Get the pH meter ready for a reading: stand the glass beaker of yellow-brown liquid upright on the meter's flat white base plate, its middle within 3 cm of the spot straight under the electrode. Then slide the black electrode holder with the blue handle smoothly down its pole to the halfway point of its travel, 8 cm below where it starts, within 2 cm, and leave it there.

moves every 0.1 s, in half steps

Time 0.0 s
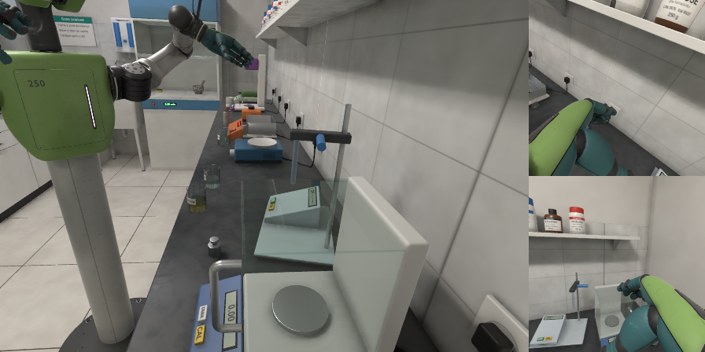C523 R405499370562568539577459451096t515488623i521606624m504606625r487607622l472604602e325556353 L477504505562561450440496420096t515512623i521394624m504394625r487393622l472396602e409498587

Lr500501500
L499502497502502501500t500496501i500505501m500505500r500505500l500503502
L500504491502506501500r500505500
L500510482505510503500t500496501i500505501m500505500r500505500l500503502
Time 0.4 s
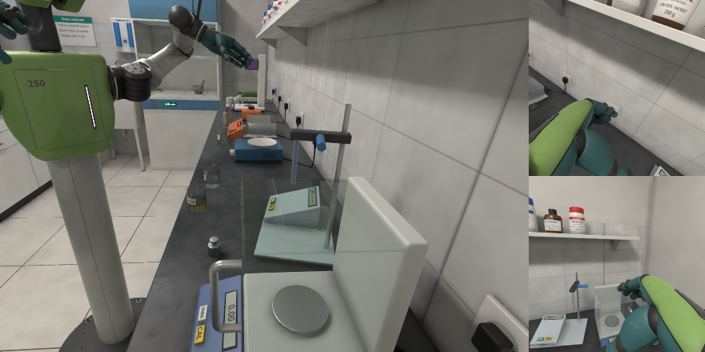C523 R405499370562568539577458451096t515488623i521606624m504606625r487607622l472604602e325556353 L477505504560562449438496422095t515508624i521399625m504398625r488398622l472398604e409498587

L499516470509516504500t500495500i500504500m500505500r500505500l500504502
L499522462513524504500t500490502i500504501m500502500
L500526455515528505500t500498500i500502500m500502500r500502500l500501501
L498526450514530507500t500493501i500503500m500502500l500501500
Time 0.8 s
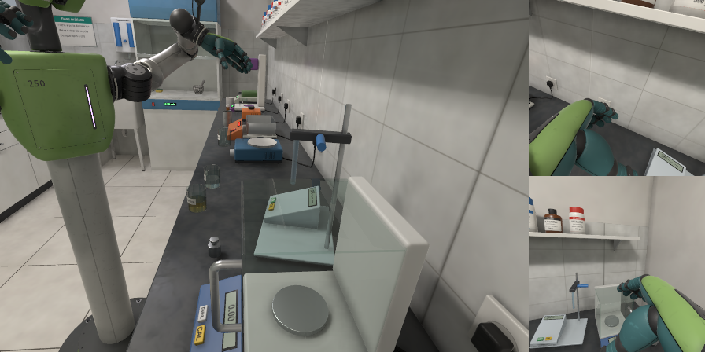C523 R405499370562568539577459451096t515488623i521606624m504606625r487607622l472604602e325556353 L477510495548569446425501434085t515502625i521403626m504402625r488402622l472401605e415498586

L498526445516530508500t500487501i500507501m500505500
L500528446516532508500t500499500i500501500m500501500
L499530448516532508500t500507499i500497499m500499500
L497530447517532506500i500495499
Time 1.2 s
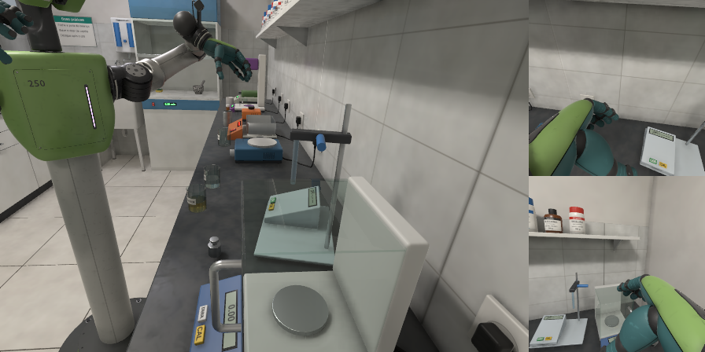C523 R405499370562568539577459451096t515488623i521606624m504606625r487607622l472604602e325556353 L476517484530579446411503454082t515501625i521405626m504403625r488402622l473406607e425498582

L497530447515532505500
L496532449513532506500
L495532453512532508500
L491534455512534508500
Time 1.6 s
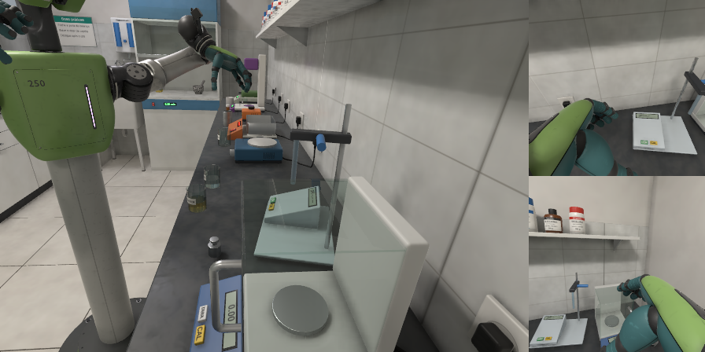C523 R405499370562568539577459451096t515488623i521606624m504606625r487607622l472604602e325556353 L474524473513585449403501478086t515504625i521403625m504403625r488402622l473406607e435501576

L489536454511534505500
L489538459508532506500
L487540458508534506500
L486540460506534505500
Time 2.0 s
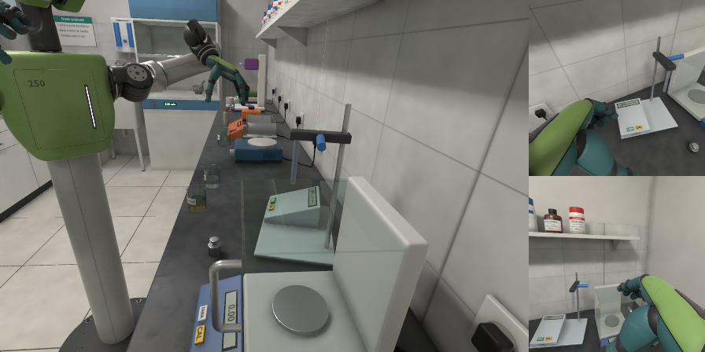C523 R405499370562568539577459451096t515488623i521606624m504606625r487607622l472604602e325556353 L471532465498589453400498500086t515504625i521403625m504403625r488402622l473406607e443506572

L486542460505534507500
L485544463505536507500
L484544465504536506500
L485548468501534507500
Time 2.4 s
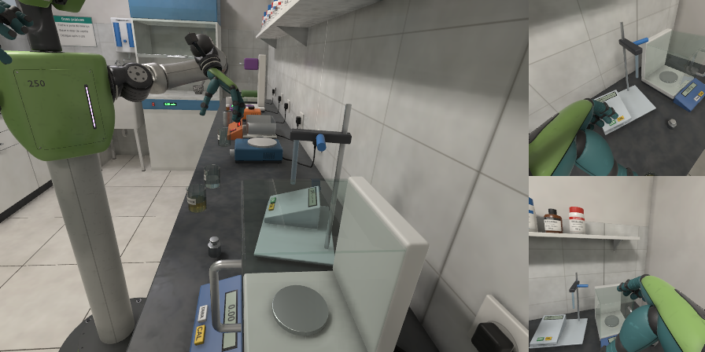C523 R405499370562568539577459451096t515488623i521606624m504606625r487607622l472604602e325556353 L466542456480590460405492530086t515504625i521403625m504403625r488402622l473406607e450514568

L485550472499534506500
L487552478496534504500
L487556482493534505500
L488562488492534507500
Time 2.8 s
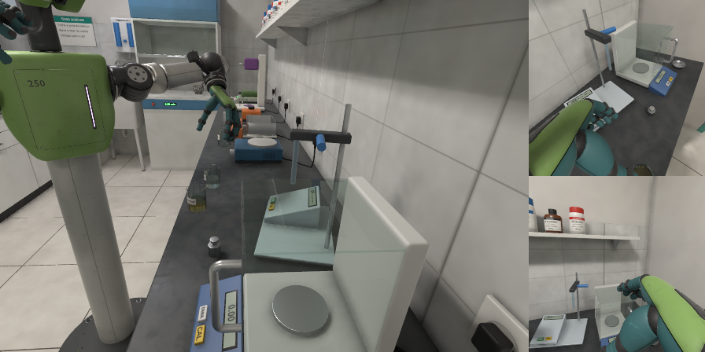C523 R405499370562568539577459451096t515488623i521606624m504606625r487607622l472604602e325556353 L462554451466587465416489554086t515504625i521403625m504403625r488402622l473406607e450515568

L488572492490534506500
L491582504487530503500
L495590520484526501500
L501592530482520500500
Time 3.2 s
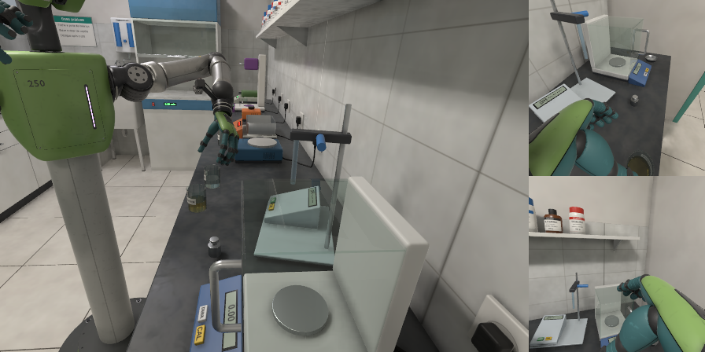C523 R405499370562568539577458451096t515488623i521606624m504606625r487607622l472604602e325556353 L460572453455582465431493572086t515504625i521403625m504403625r488402622l473406607e448512569

L505580531485514499500
L505562527490510497500
L503536517493506496500
L502520510
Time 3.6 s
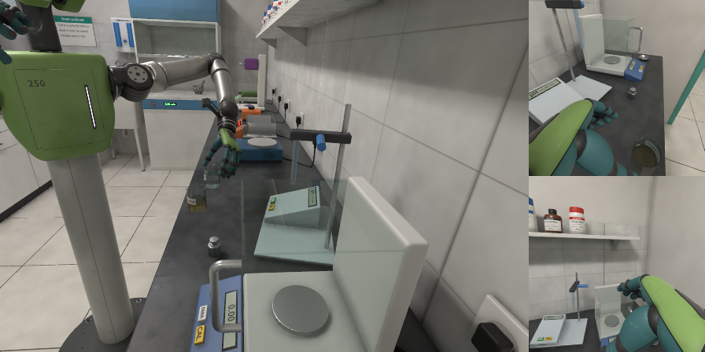C523 R405499370562568539577459451096t515488623i521606624m504606625r487607622l472604602e325556353 L460583457454580462436500577086t515504625i521403625m504403625r488402622l473406607e447512570

L500508504
hold
hold
L500500500
L496504498
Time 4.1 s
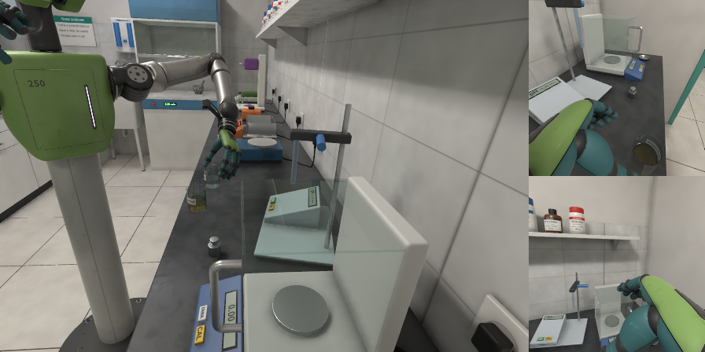C523 R405499370562568539577459451096t515488623i521606624m504606625r487607622l472604602e325556353 L461584458454580462436500577086t515504625i521403625m504403625r488402622l473406607e447512570

L492508494
L481516488
L472526484
L468534480
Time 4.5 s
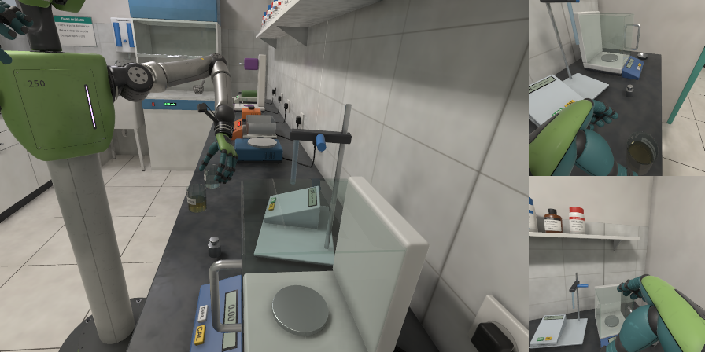C523 R405499370562568539577459451096t515488623i521606624m504606625r487607622l472604602e325556353 L457588455454580462436500577086t515504625i521403625m504403625r488402622l473406607e449514568

L469536478
L470536479499502502500
L473536482
L480536486
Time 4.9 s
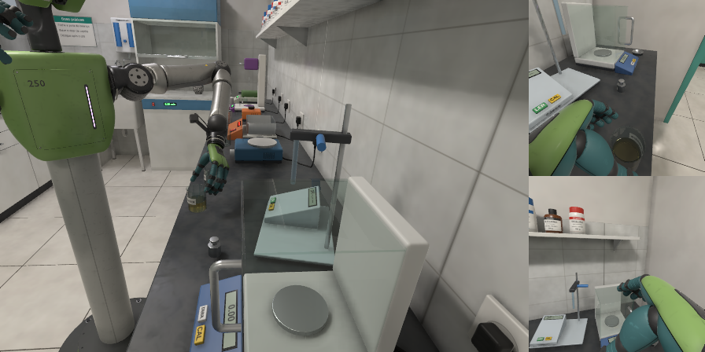C523 R405499370562568539577459451096t515488623i521606624m504606625r487607622l472604602e325556353 L451596451453579462436500577086t515504625i521403625m504403625r488402622l473406607e453521565

L482534487
L487524489
L492516494
hold
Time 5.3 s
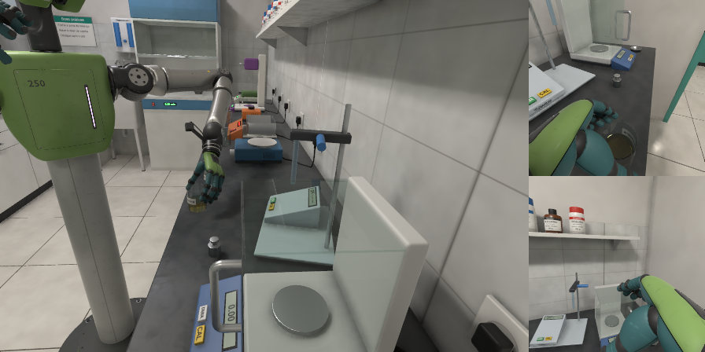C523 R405499370562568539577459451096t515488623i521606624m504606625r487607622l472604602e325556353 L448601449453580461436500577086t515504625i521403625m504403625r488402622l473406607e455527563

hold
L500500500
hold
Lt500498500i500503500m500503500r500503500l500504502
Lt500493500i500508500m500508500r500508500l500510502
Lt500489500i500512500m500512500r500512500l500512502
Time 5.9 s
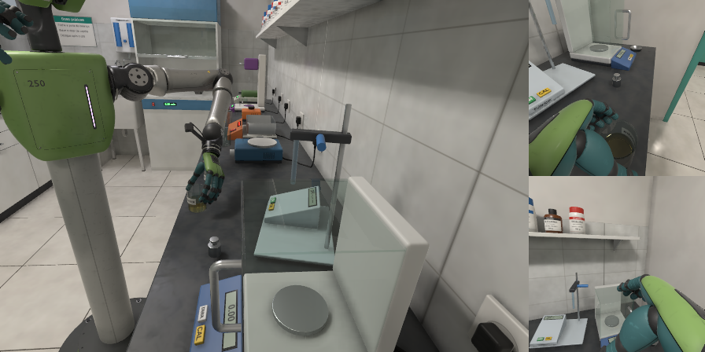C523 R405499370562568539577459451096t515488623i521606624m504606625r487607622l472604602e325556353 L448601448453580461436500577080t515501625i521406625m504406625r488406622l473411609e455527563

Lt500490500i500512500m500512500r500512500l500511500
Lt500490500i500512500m500512500r500512500l500505500
Lt500490500i500512500m500512500r500512500l500503500
Lt500503500i500501500m500499500r500505500l500503500
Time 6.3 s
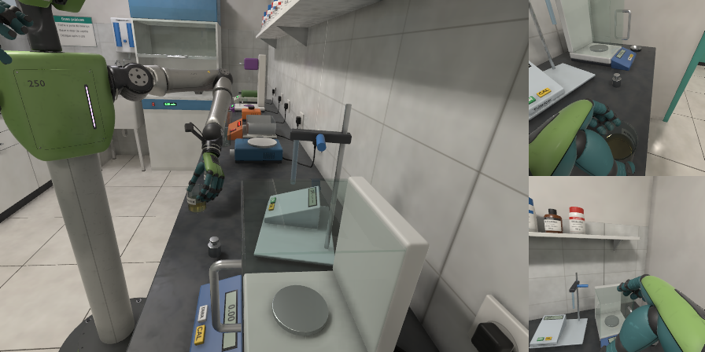C523 R405499370562568539577459451096t515488623i521606624m504606625r487607622l472604602e325556353 L448601448453580461436500577057t515492625i521420626m504419626r488421622l473421609e455527563

Lt500495500i500501500m500500499r500502500l500501500
Lt500487499i500503499m500501499l500499500
Lt501481498i500507499m500504499
hold
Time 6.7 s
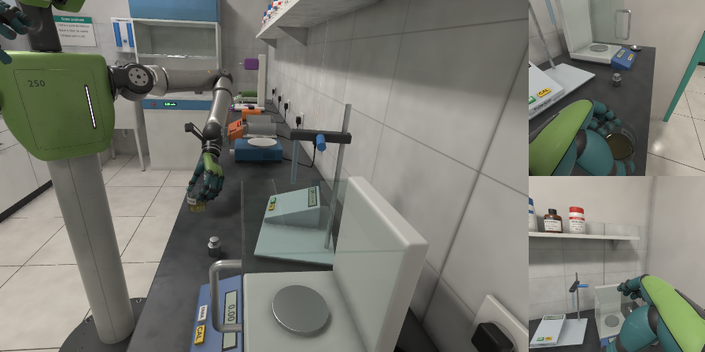C523 R405499370562568539577459451096t515488623i521606624m504606625r487607622l472604602e325556353 L448601448453580461436500577056t516490625i521419625m504418625r488423622l473421609e455527563

L500492500t500483498i500511499m500508499r500503500l500503500
L500480500
L501460498500498500500
L505442494500494500500i499510499r500503499
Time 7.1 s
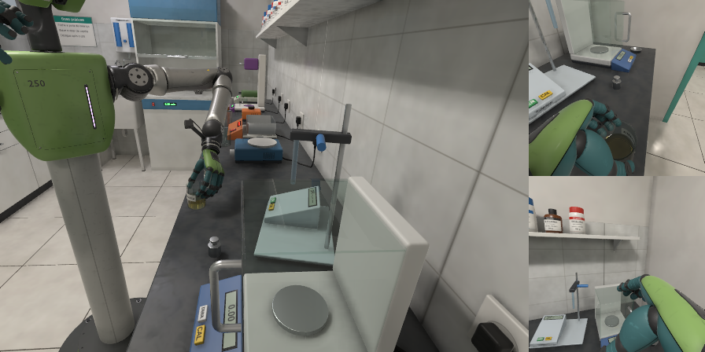C523 R405499370562568539577459451096t515488623i521606624m504606625r487607622l472604602e325556353 L448597448454580461436500577055t516490624i522421625m504419625r487424622l473424609e454525564

L518436487500484500500
L529442478500474500500
L533460474500468500500
L535478470500464500500
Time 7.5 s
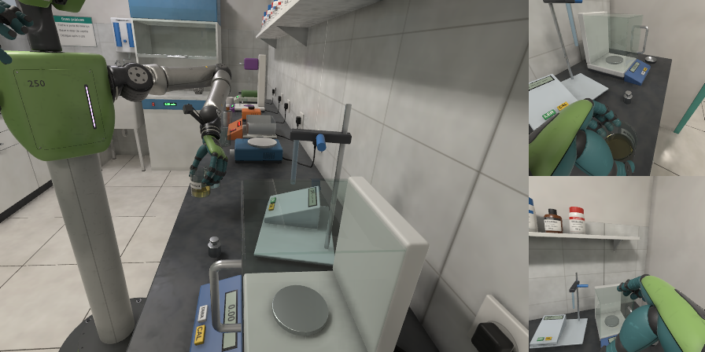C523 R405499370562568539577459451096t515488623i521606624m504606625r487607622l472604602e325556353 L453585444461580454424500564055t516490624i521421625m504419625r487424621l473424609e454523565

L536490469500462500500
L537496470500462500500
L537500470500464500500
L535500470501466498500
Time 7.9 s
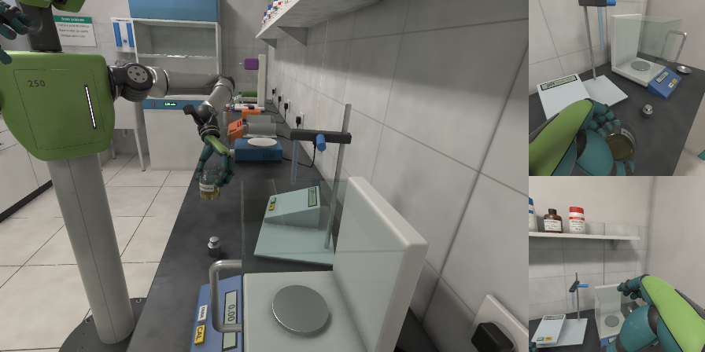C523 R405499370562568539577459451096t515488623i521606624m504606625r487607622l472604602e325556353 L462584437475580445409500541055t516490624i521421625m504419625r487424621l473424609e458533559

L535500470501464498500
L536500469500462500500
L536502469500464500500
L535502470501464498500
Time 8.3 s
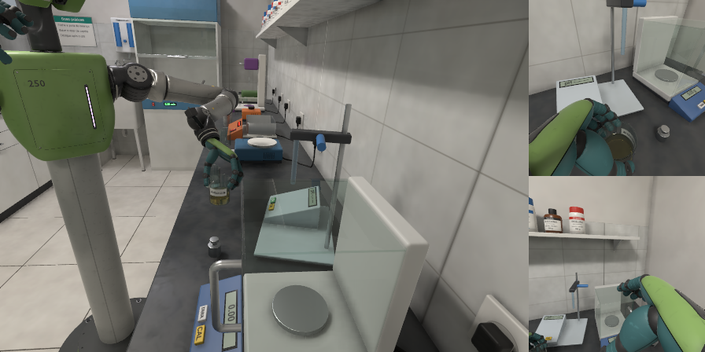C523 R405499370562568539577459451096t515488623i521606624m504606625r487607622l472604602e325556353 L471584431491580440401500514055t516490624i521421625m504419625r487424621l473424609e463546548

L537502470501464498500
L537502470500464500500t499482498r501502500
L535504470500464500500
L536502469501464498500e509538424
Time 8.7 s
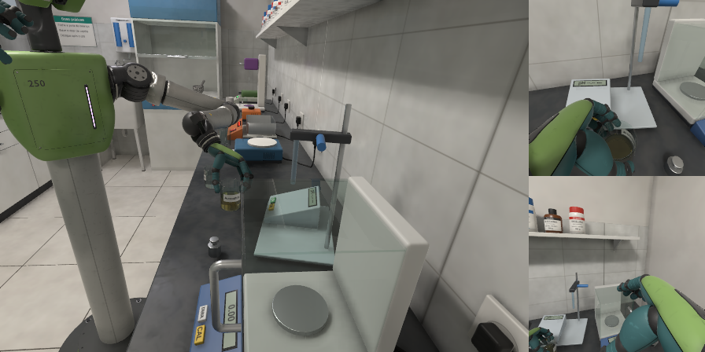C523 R405499370562568539577459451096t515488623i521606624m504606625r487607622l472604602e325556353 L480585424508580440401500487055t515490624i521421625m504419625r488424622l473424609e465558534

L537504470501464498500e507532423
L539504470501462498500e504530424
L537504471500462500500
L537504470500464500500
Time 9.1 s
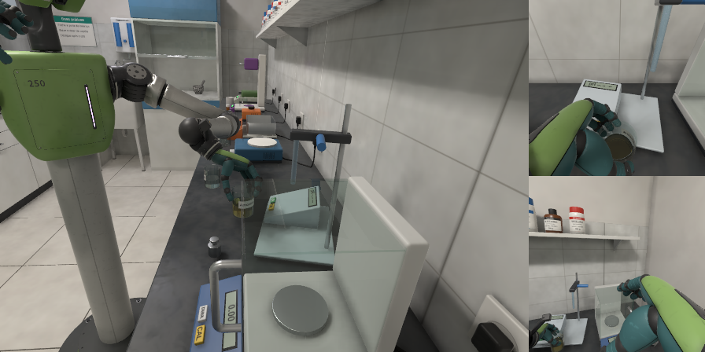C523 R405499370562568539577459451096t515488623i521606624m504606625r487607622l472604602e325556353 L489586418524580445409500460055t515490624i521421625m504419625r488424622l473424609e466564517

L539504470501464498500
L539504470499464497500
L537504470498464499500
L537504471500464500500
